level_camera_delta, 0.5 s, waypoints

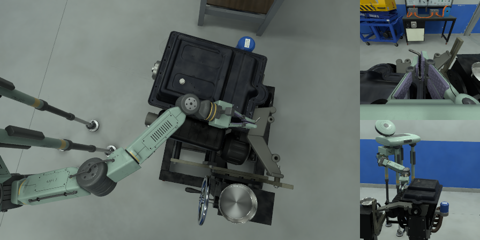R 249 857 133, 92 32 -21, -22 0 -98, 4. Camera 1885, 0 99 17, 100 0 0

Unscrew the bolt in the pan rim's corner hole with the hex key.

R499500499500505499496
